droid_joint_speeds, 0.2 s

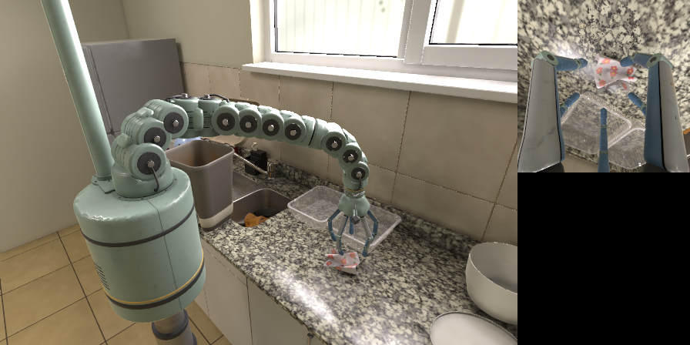R joints 0 33 22 3 7 23 -118, 550 -330 106, 5 -3 -100, 31 95 -1, 105, tips 0 -59 192, 56 -18 192, 35 48 192, -35 48 192, -56 -18 192. Torso joints 427. Camera -193 -750 790, 57 69 -45, 75 -66 -5

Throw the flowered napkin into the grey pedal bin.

[0.08, -0.02, -0.04, 0.02, -0.04, -0.01, 0.01, 0.42, 0.000, 0.000, 0.000, 0.000, 0.000, 0.000, 0.000, 0.000, 0.000, 0.000, 0.000, 0.000, 0.000, 0.000, 0.000, -0.007]
